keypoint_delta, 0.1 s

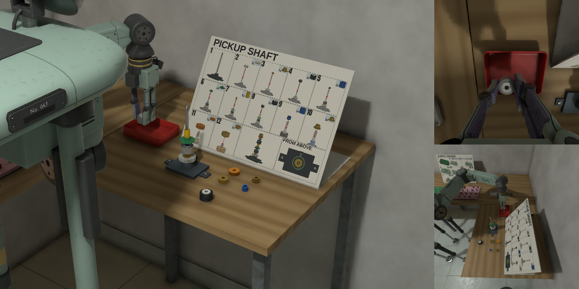R -192 889 1776, 0 100 0, 83 0 -56, 30. Base. Camera 953, 1 48 88, 100 -1 0

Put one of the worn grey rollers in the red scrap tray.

R499512500525500483475500517
